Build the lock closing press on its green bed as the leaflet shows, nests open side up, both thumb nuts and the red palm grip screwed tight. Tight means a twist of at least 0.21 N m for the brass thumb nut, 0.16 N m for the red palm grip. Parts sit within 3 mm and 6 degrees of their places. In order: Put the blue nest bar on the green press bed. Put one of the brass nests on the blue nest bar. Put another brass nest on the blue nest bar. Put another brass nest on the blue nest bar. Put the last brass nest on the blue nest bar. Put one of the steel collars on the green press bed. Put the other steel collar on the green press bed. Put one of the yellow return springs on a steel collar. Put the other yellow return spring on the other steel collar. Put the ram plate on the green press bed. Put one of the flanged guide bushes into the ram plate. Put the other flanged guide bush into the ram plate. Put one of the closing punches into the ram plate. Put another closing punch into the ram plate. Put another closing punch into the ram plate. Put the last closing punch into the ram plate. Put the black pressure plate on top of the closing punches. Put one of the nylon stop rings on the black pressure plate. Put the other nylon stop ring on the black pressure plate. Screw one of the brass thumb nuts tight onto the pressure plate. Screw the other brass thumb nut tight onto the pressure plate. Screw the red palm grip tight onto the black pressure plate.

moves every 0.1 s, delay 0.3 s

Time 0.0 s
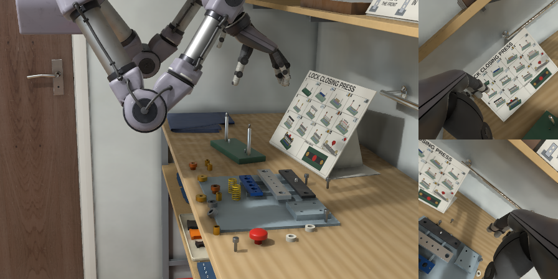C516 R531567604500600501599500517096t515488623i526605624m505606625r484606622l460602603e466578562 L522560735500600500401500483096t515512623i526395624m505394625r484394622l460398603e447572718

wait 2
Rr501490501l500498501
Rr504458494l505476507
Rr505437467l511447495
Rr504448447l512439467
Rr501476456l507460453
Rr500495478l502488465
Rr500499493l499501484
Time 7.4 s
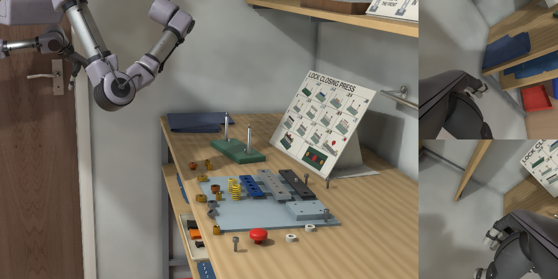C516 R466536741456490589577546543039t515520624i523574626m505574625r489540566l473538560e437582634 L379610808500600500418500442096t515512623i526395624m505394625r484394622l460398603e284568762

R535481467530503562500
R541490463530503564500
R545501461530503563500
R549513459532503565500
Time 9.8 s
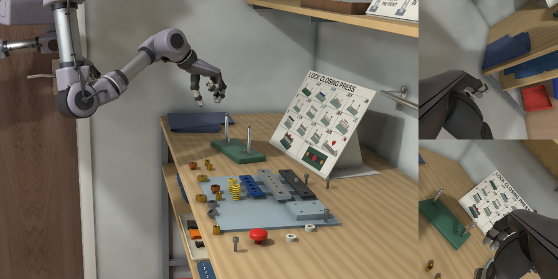C516 R501597687515599498583489554039t515520624i523574626m505574625r489540566l473538559e412588634 L379610808500600500418500442096t515512623i526395624m505394625r484394622l460398603e284569762

R502501503501499505500
R502500501500499504500
R501500501
hold
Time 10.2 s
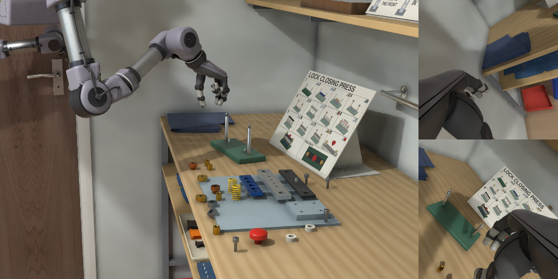C516 R502599690503600500582498557039t515520624i523574626m505574625r489540566l473538559e420587634 L379610808500600500418500442096t515512623i526395624m505394625r484394622l460398603e284568762

hold
hold
hold
R505506491500502500500
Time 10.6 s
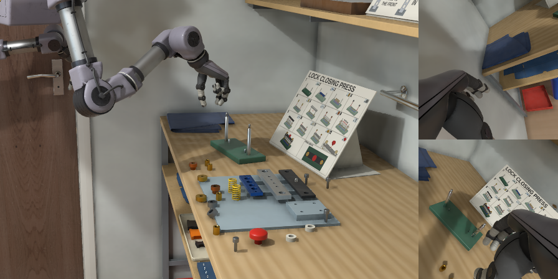C516 R502599690500600500582500558039t515520624i523574626m505574625r489540566l473538559e423586634 L379610808500600500418500442096t515512623i526395624m505394625r484394622l460398603e284568762

R511514480500505500500
R517521469501508499500
R520525463501510499500
R521528461501510499500
R522529460500510499500
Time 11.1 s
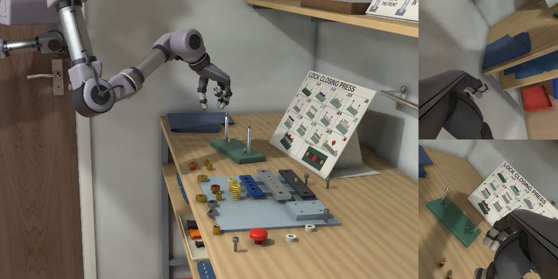C516 R504601686500600500584500555039t515520624i523574626m505574625r489540566l473538559e424584628 L379610808500600500418500442096t515512623i526395624m505394625r484394622l460398603e284568762

R522529460500510498500
R521529461501510498500
R521531461501510499500
R521531462500510499500
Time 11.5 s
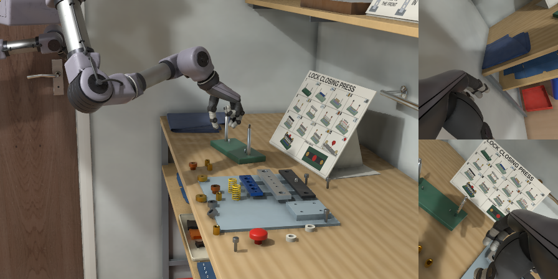C516 R513613669501600501591499542039t515520624i523574626m505574625r489540566l473538559e426576610 L379610808500600500418500442096t515512623i526395624m505394625r484394622l460398603e284568762

R521532463500510498500
R520532465500510498500
R515529472500508499500
R510524482499505499500
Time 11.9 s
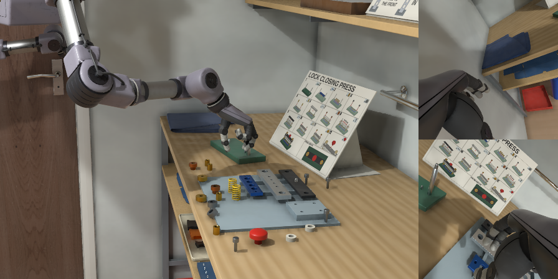C516 R522626653502600501596498528039t515520624i523574626m505574625r489540566l473538559e427571603 L379610808500600500418500442096t515512623i526395624m505394625r484394622l460398603e284568762

R505515492
R501506498500501499500
hold
hold
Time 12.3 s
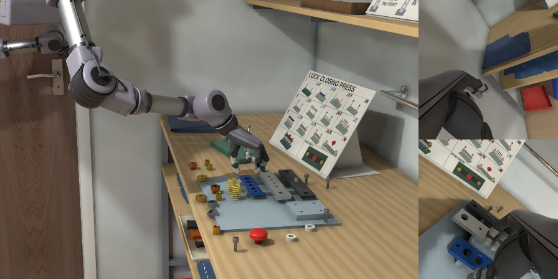C516 R528638641503600501598496518039t515520624i523574626m505574625r489540566l473538559e428572606 L379610808500600500418500442096t515512623i526395624m505394625r484394622l460398603e284568762

R501504500
R502508500499501500500
R502510500
R501510501t500502500i500497499m500499500
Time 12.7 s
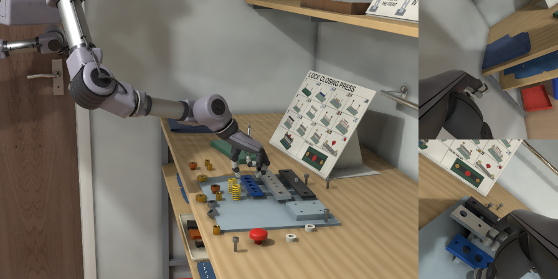C516 R529639640504600501598496517039t515520624i523574626m505574625r489540566l473538559e428573607 L379610808500600500418500442096t515512623i526395624m505394625r484394622l460398603e284568762

R500509500t500505500i499494499m500496500
R500506500i499495500
Rt500505500i500501500m500496500
R499502500t500499500m500499500
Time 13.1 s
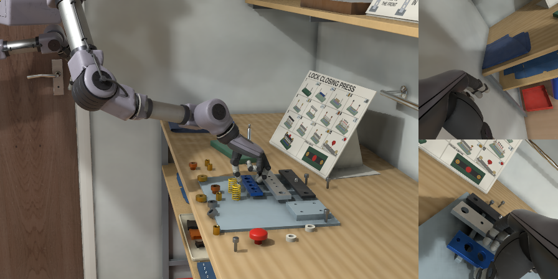C516 R529643640504600500599496516038t515520624i523573625m505574625r489540566l473538559e428575610 L379610808500600500418500442096t515512623i526395624m505394625r484394622l460398603e284568762

R499501500t500507498i500497499m500497499r500500499l500500499
Rt501515496i499492499m500493498r500500497l500500497
Rt502521494i499488498m500490497
Ri499490498r500500497
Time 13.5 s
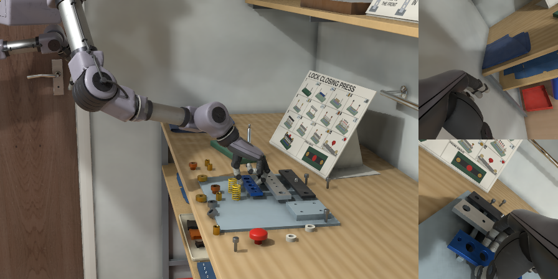C516 R529645640504600500599496516032t515523625i523571625m505571625r489540566l473538559e428576611 L379610808500600500418500442096t515512623i526395624m505394625r484394622l460398603e284568762

Rt502520495i499490498m500490497r500500497l500500498
Rl500500498
R500498501r500500497l500500498
R500490509500499500500r500500497l500500498
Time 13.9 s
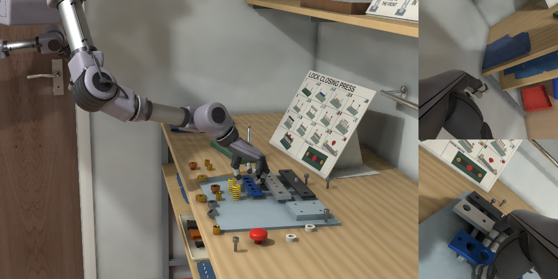C516 R529645640504600500599496516029t515525624i522569625m505570625r489540563l473538557e428576611 L379610808500600500418500442096t515512623i526395624m505394625r484394622l460398603e284568762

R499480519
R498473533500498500500i499489497r500501497l500501498
R497471543500497500500
R497473549500496500500
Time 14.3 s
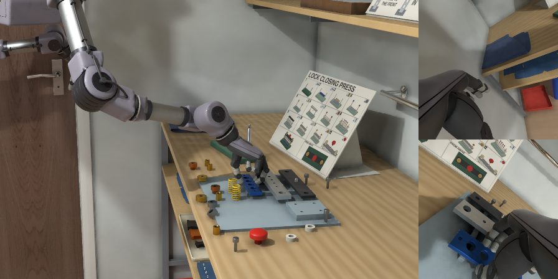C516 R529643641504600500599496516029t515526624i522569625m505570625r489540560l473538554e428576611 L379610808500600500418500442096t515512623i526395624m505394625r484394622l460398603e284568762

R497474552500496500500r500501499l500501499
R497476552500496501500
R497477552501496501500
R497478552501497500500t502520494r500501499l500501499
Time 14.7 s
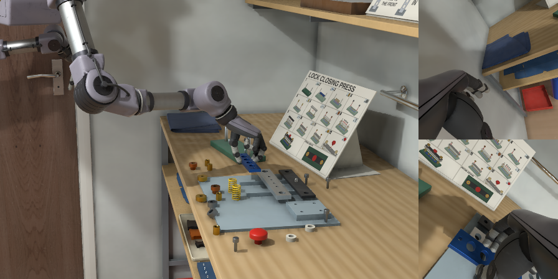C516 R528632658505600500598495520029t515525624i522569625m505569625r488541557l473539552e428579618 L379610808500600500418500442096t515512623i526395624m505394625r484394622l460398603e284569762

R496478553500497500500
R496480553500496500500
R497480554500496500500
R496481555500496500500
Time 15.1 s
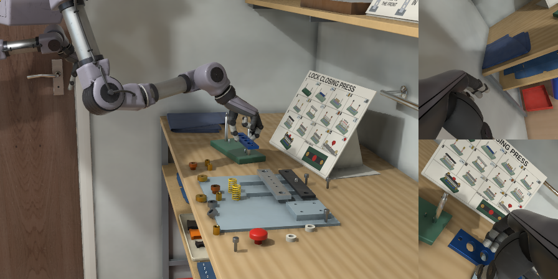C516 R527623678504600501597496525029t515525624i522569625m505569625r488542556l472539552e429585637 L379610808500600500418500442096t515512623i526395624m505394625r484394622l460398603e284569762

R496482555500496500500
R496484555500496500500
R496486555500496500500
R496490556500496500500
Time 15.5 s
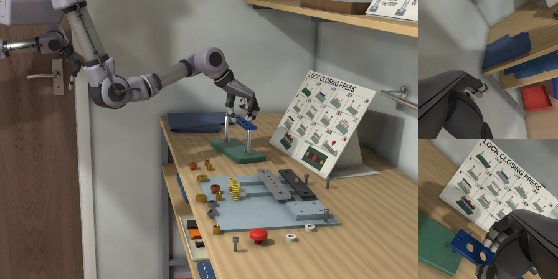C516 R526613703504600501595496531029t515525624i522569625m505569625r488543555l472540551e430586661 L379610808500600500418500442096t515512623i526395624m505394625r484394622l460398603e284569762

R496499553500496500500
R497521534
R499544514
R499556501
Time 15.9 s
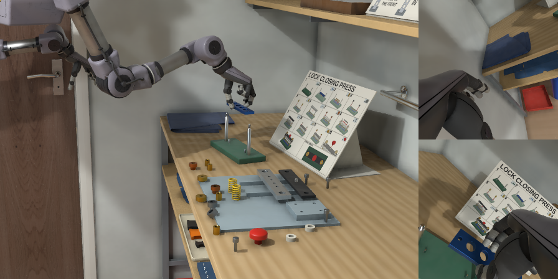C516 R524608727504600501593496536029t515525624i522569625m505569625r488543555l472540551e430581682 L379610808500600500418500442096t515512623i526395624m505394625r484394622l460398603e284569762

R500556498
R500551498
R500541498
R500524498
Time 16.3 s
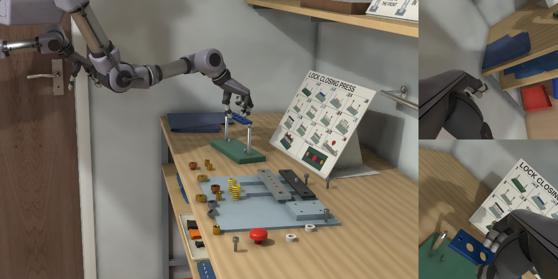C516 R524620737503600501592496538029t515525624i522569625m505569625r488543555l472540551e430579687 L379610808500600500418500442096t515512623i526395624m505394625r484394622l460398603e284569762

hold
R500501499
hold
hold
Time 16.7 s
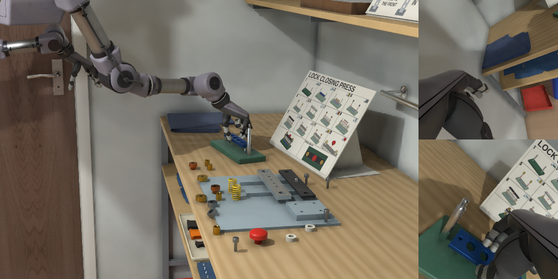C516 R524639737504600501592496538029t515525624i522569625m505569625r488543555l472540551e431579686 L379610808500600500418500442096t515512623i526395624m505394625r484394622l460398603e284568762

R500501500500501499500
R500502500499501498500
R499505500
R499505500
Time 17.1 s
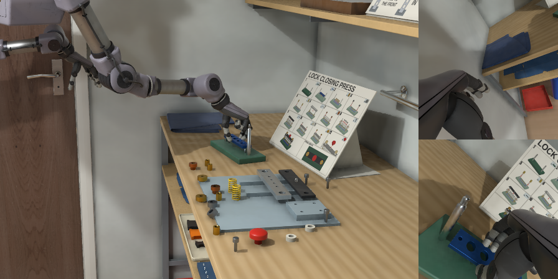C516 R524640736504600501592496538029t515525624i522569625m505569625r488543555l472540551e431579685 L379610808500600500418500442096t515512623i526395624m505394625r484394622l460398603e284568762

R500505500
R501506500
R501506500
R500505500
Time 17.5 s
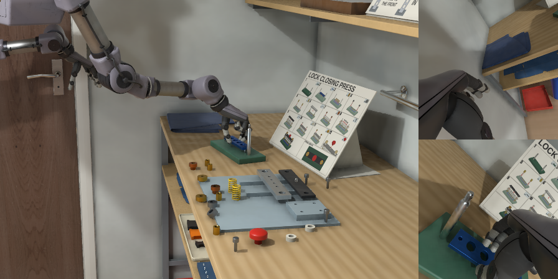C516 R523641736506600501593495537029t515525624i522569625m505569625r488543555l472540551e430579686 L379610808500600500418500442096t515512623i526395624m505394625r484394622l460398603e284568762

R500503500
Rt503518495i499491498m500491497
Rt501508498i500496499m500496499
Rt500499500i500501500m500501500
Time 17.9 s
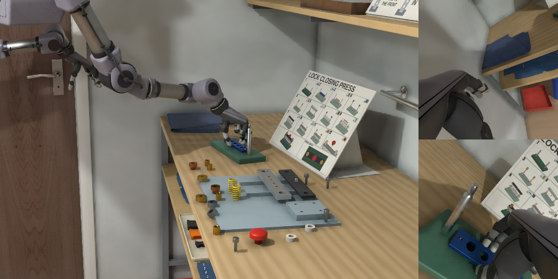C516 R524644736506600500593495537029t515525624i522569625m505569625r488543555l472540551e431579686 L379610808500600500418500442096t515512623i526395624m505394625r484394622l460398603e284568762

R500502500
Ri500501500m500501500
Rt500499500i500501500m500501500
Rt500498500i500502500m500502500
Rt500496500i500503500m500504500
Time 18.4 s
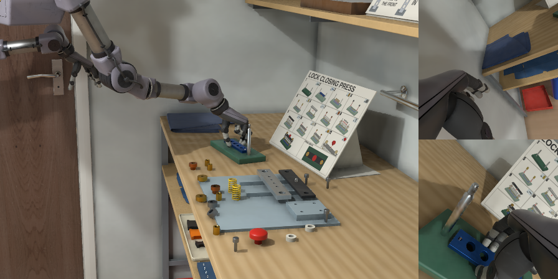C516 R524644736506600501593495537032t515524624i523570625m505571625r488543555l472540551e431579686 L379610808500600500418500442096t515512623i526395624m505394625r484394622l460398603e284568762

Rt500496500m500503500
Rt500496500
Rt500496500
hold
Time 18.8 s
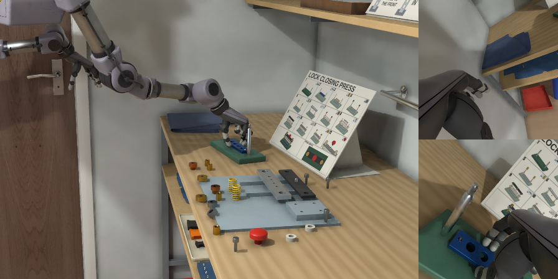C516 R524644736506600501593495537036t515522624i523573625m505573625r488543555l472540551e431579686 L379610808500600500418500442096t515512623i526395624m505394625r484394622l460398603e284568762

Rt500497501
R499501500t500497501
hold
Rt500497501i500501500r500500501
R498493499t500496500i500502500m500501500r500498505l500499504
R498480497t500498500i500499500m500499500r500497511l501497509
R493476483500497500500t500505500i500495500m500496500
R485483463500494500500m500495500
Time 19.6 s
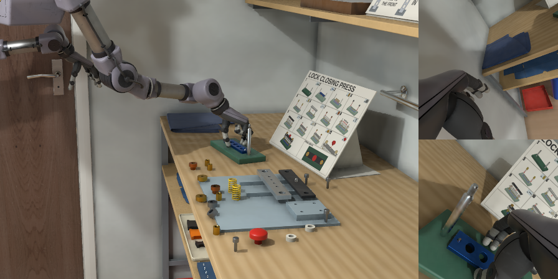C516 R524644736506600501593494537039t515519624i523574625m505574625r488543555l472540551e431579686 L379610808500600500418500442096t515512623i526395624m505394625r484394622l460398603e284568762

R478493450500492501500i500495500m500495500l500500501
R477497446500490501500t500505500i500496500m500495500
R478500448501490501500t500505500
R479502449500490501500t500504499m500498499
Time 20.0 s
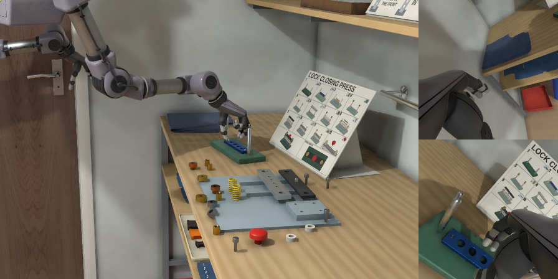C516 R521636729506600501591494541035t515521625i523570625m505571625r489540566l473537560e425583679 L379610808500600500418500442096t515512623i526395624m505394625r484394622l460398603e284568762

R478506448500490502500t500501500m500499500
R478508447500491502500t500501500m500501500
R482511456500492501500m500500501
R486514467500494501500
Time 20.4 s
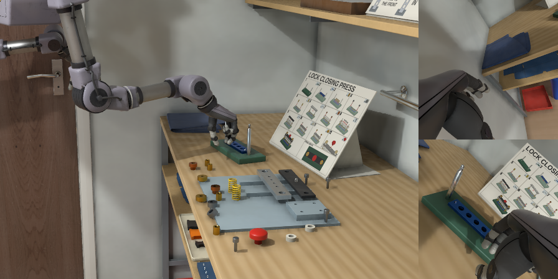C516 R510636707505600502584495553025t515526624i522567625m505567625r489540566l473537560e415590657 L379610808500600500418500442096t515512623i526395624m505394625r484394622l460398603e284568762

R492511482500497501500
hold
R500501499
hold
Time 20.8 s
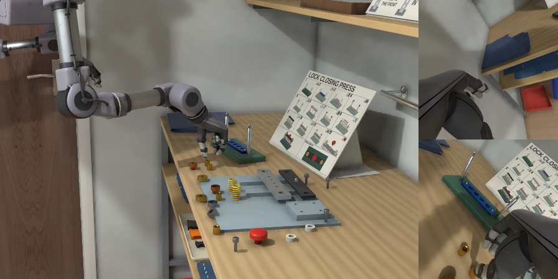C516 R502640689503600502577496563025t515527624i522567625m505567626r489540566l473537560e410588635 L379610808500600500418500442096t515512623i526395624m505394625r484394622l460398603e284568762

hold
hold
R500504500
R500509499
R500512499
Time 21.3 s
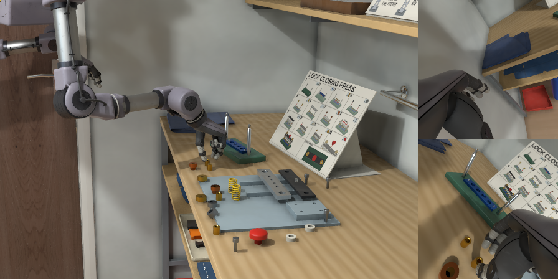C516 R501641687503600503577496564024t515527624i522567625m505566626r489540566l473537560e410588633 L379610808500600500418500442096t515512623i526395624m505394625r484394622l460398603e284568762

R500511500t500502500i500498500m500497500
R500509500t500505500i500495500m500494500
R500506500t500505500
R500503500t500505500i500495500m500494500
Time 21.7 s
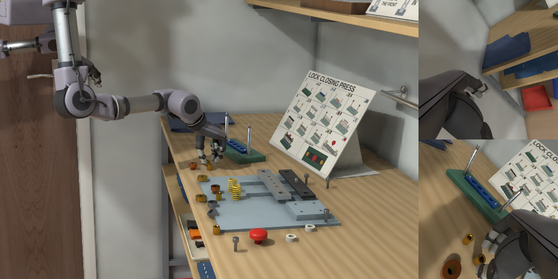C516 R501645687503600502577496564024t515527624i522567625m505566626r489540566l473537560e410588633 L379610808500600500418500442096t515512623i526395624m505394625r484394622l460398603e284568762

Rt500505500i500495500m500494500
Rt500505500i500495500m500494500
Rt500503500i499495500m500494499
Rt500503498i500498499m500498498
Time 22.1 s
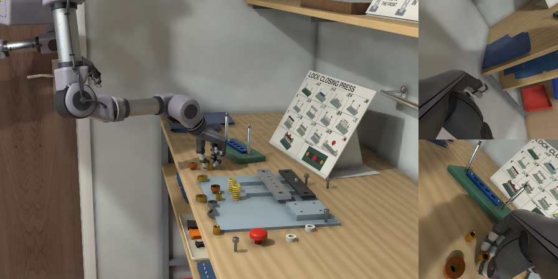C516 R501647687503600502577496564014t515532624i522562625m505560626r489540566l473537560e410588634 L379610808500600500418500442096t515512623i526395624m505394625r484394622l460398603e284568762

Rt501508497i500497498m500497497r500501498l500501498
Rt501513495i500496498m500496497r500500497l500500497
hold
R500498500t501511497i500495498m500495498r500500497l500500498
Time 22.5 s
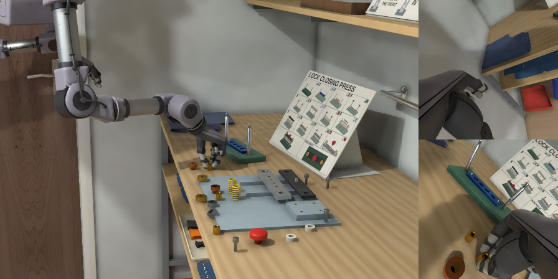C516 R501647687503600502577496564009t515533625i521558626m505556626r489540566l473537560e410588634 L379610808500600500418500442096t515512623i526395624m505394625r484394622l460398603e284568762

R500489501501499499500i500494498r500500497l500500498
R502478503500498499500l500500498
R510471512500495500500r500500497l500500498
R519467524500491501500
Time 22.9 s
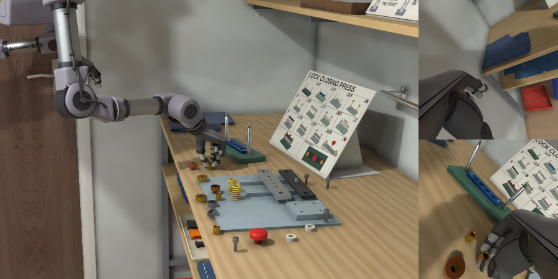C516 R501647687503600502577496564007t515536624i522559625m505556625r489540563l473537557e410588634 L379610808500600500418500442096t515512623i526395624m505394625r484394622l460398603e284568762

R524470533500487501500r500501497l500501498
R526475536500485500500
R528480539500484500500
R529485539500484500500r500501498l500501498
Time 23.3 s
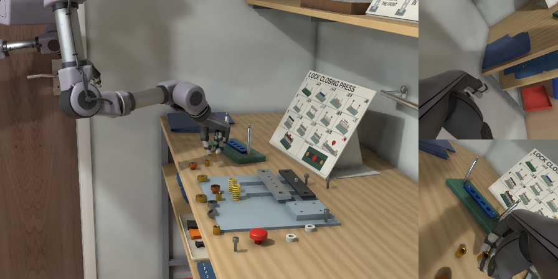C516 R505636692503600503572496569007t515535624i521559625m505556625r489540560l473538554e415588636 L379610808500600500418500442096t515512623i526395624m505394625r484394622l460398603e284568762

R529490540501484500500
R528497540501484500500
R525510535500486500500r500502499l500501499
R519523527500490500500
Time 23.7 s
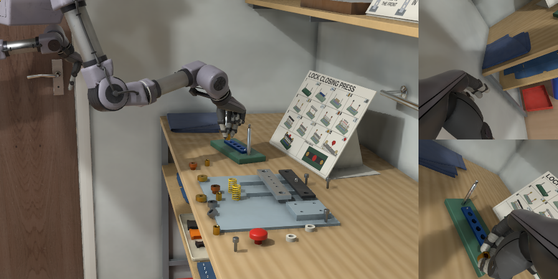C516 R517627708502600503554496584007t515535624i521559625m505556625r488541557l473539552e432586651 L379610808500600500418500442096t515512623i526395624m505394625r484394622l460398603e284569762

R509529514500494500500
R502527504
R499518499
hold
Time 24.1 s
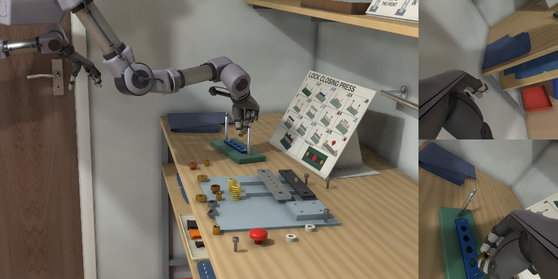C516 R528631723501600504536496593007t515535624i521559625m505556625r488543556l472540551e447577667 L379610808500600500418500442096t515512623i526395624m505394625r484394622l460398603e284569762

hold
hold
R500500500
hold
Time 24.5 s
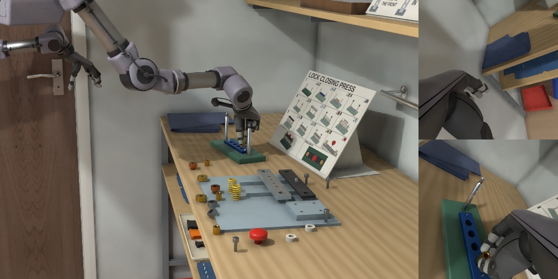C516 R529638724501600504534496594007t515535624i521559625m505556625r488543555l472540551e449575669 L379610808500600500418500442096t515512623i526395624m505394625r484394622l460398603e284568762

R501500500
R501500500
hold
hold
hold
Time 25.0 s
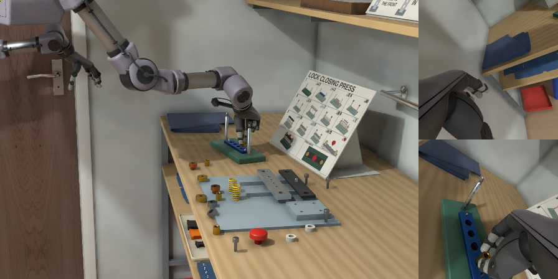C516 R529638724501600504534496594007t515535624i521559625m505556625r488543555l472540551e449575669 L379610808500600500418500442096t515512623i526395624m505394625r484394622l460398603e284568762

R500501500
R500502499501500501500
R500504499501500502500
R501505499
R500506500
R500506500
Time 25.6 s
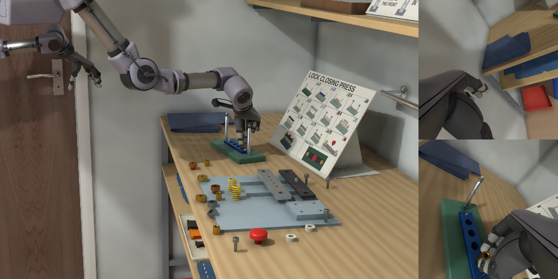C516 R529639724500600505534495594007t515535624i521559625m505556625r488543555l472540551e449575669 L379610808500600500418500442096t515512623i526395624m505394625r484394622l460398603e284568762

R499505500
R500503500
Rt500508498i500495499m500497499
Rt500503500i500498500m500499500
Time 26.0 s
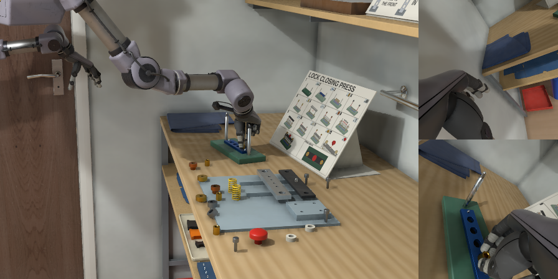C516 R529642723499600505534496594007t515535624i521559625m505556625r488543555l472540551e450574670 L379610808500600500418500442096t515512623i526395624m505394625r484394622l460398603e284568762

Rt500499500i500501500m500501500
R500501500
Rt500499499i500501499m500501499
Rt500498500
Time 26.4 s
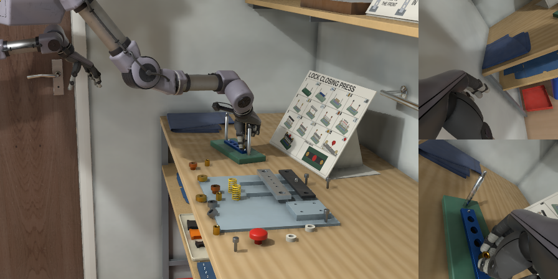C516 R529642724499600505534496594008t515535624i522559626m505557626r488543555l472540551e451574670 L379610808500600500418500442096t515512623i526395624m505394625r484394622l460398603e284568762

Rt500496500i500503500m500503500
Rt500493501i501506500m500508500r500499503l500499502
Rt499491501r500499505l500499504
Rt499492501i500502500m500504500r500499505l500499505
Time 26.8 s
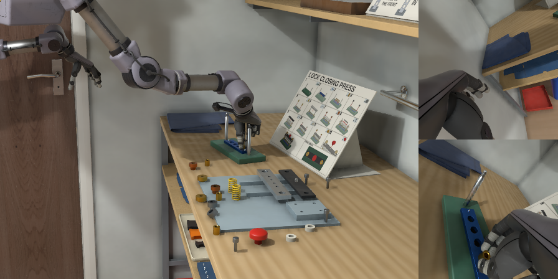C516 R529642724499600505534496594011t516534624i522561625m505559625r488543555l472540551e451574670 L379610808500600500418500442096t515512623i526395624m505394625r484394622l460398603e284568762

Rt499493500r500499505l500499505
Rt499494500r500499505l500499504
Rr500499504l500499504
Rt500497501r500499503
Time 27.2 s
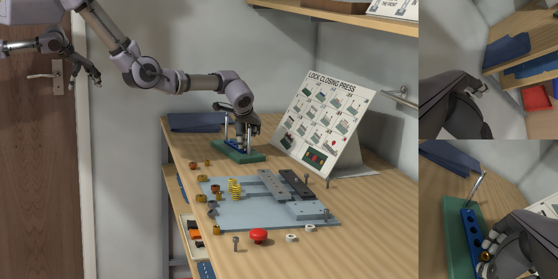C516 R529642724499600505534496594023t515528624i522566625m505566625r488542560l473539555e451574670 L379610808500600500418500442096t515512623i526395624m505394625r484394622l460398603e284568762

Rt500499501r500499502
R500499500t500497501i500502500m500502500
R499489500
R498477499t500501500i500501500m500501500
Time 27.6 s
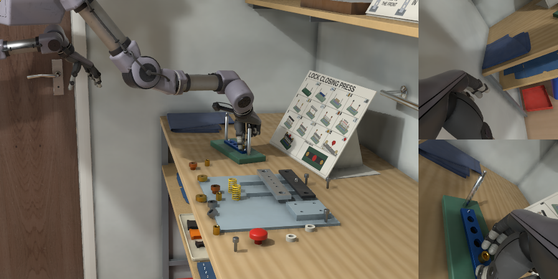C516 R529642724499600505534496594026t515525624i522565625m505565625r489541565l473538559e451574670 L379610808500600500418500442096t515512623i526395624m505394625r484394622l460398603e284568762

R493467493500502500500t500504500
R485465486500504500500
R474477476500507500500
R467494469500509500500
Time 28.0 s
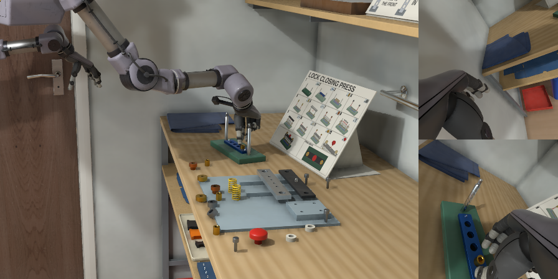C516 R528635723500600505535496594029t515523625i522567625m505567625r489540566l473538560e449575668 L379610808500600500418500442096t515512623i526395624m505394625r484394622l460398603e284568762

R463508466499509500500
R464516468499509500500
R466522469500509500500
R469525471500508499500
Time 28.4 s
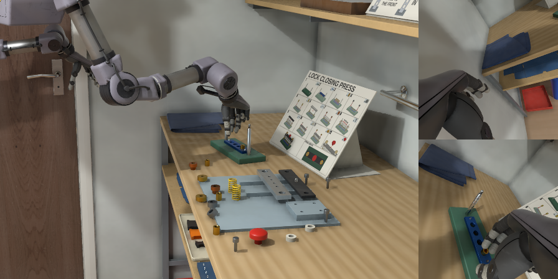C516 R517628713501600505545495589025t515527625i522567625m505567625r489540566l473538560e437584656 L379610808500600500418500442096t515512623i526395624m505394625r484394622l460398603e284568762

R475525477500506500500
R483521486500504500500
R492512493
hold
